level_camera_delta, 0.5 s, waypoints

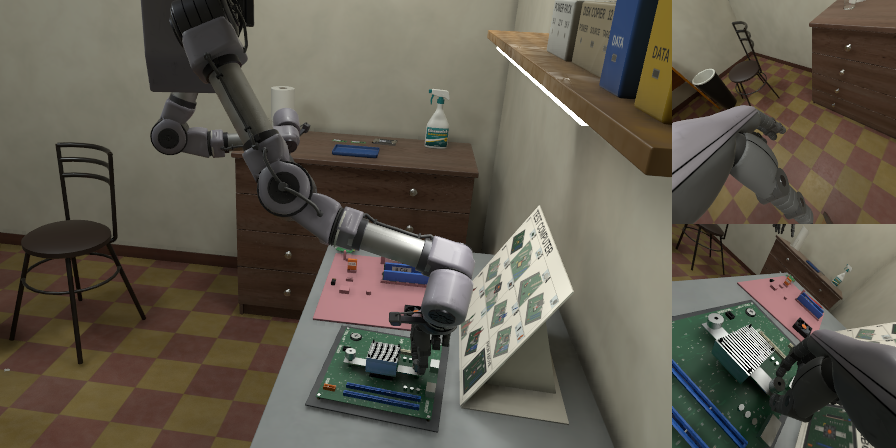R 189 659 938, 1 100 0, 2 0 100, 13, tips 15 27 124, 22 66 126, 5 44 74, -11 40 66, -27 38 59. L -121 574 1712, 38 92 7, 76 -27 -59, 96, tips 15 12 123, 26 -105 124, 5 -106 125, -16 -106 122, -40 -102 103. Base. Camera 713, 2 38 93, 100 -4 0

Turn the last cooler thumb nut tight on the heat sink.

R499501502500486501499t500500500i500500500m500500500r500500499l500500500 L500500500500500500500
